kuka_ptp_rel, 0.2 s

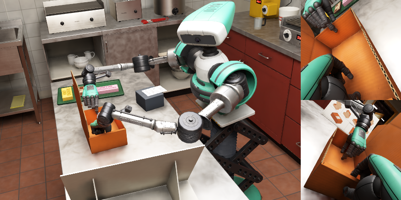R joints 79 39 -57 67 117 -73 -64, 607 -125 64, 4 34 -94, 11 93 34, 2, tips 15 34 125, 16 58 123, 7 45 64, -10 42 57, -21 41 52. L joints 82 28 -65 69 96 -72 -46, 604 56 18, 1 -1 -100, -18 98 -2, 18, tips 15 -23 124, 15 -69 126, 7 -43 75, -10 -40 66, -21 -39 60. Torso joints 202. Base. Camera 751 1281 842, -25 -85 -47, -95 32 -6

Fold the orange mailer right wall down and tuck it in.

R: PTP_REL {A1 -0.21, A2 0.00, A3 0.22, A4 -0.13, A5 0.23, A6 0.10, A7 -0.27}
R: GRIP(0.0)
L: PTP_REL {A1 0.01, A2 -0.04, A3 -0.01, A4 -0.07, A5 0.00, A6 -0.01, A7 -0.03}
L: GRIP(29.3)
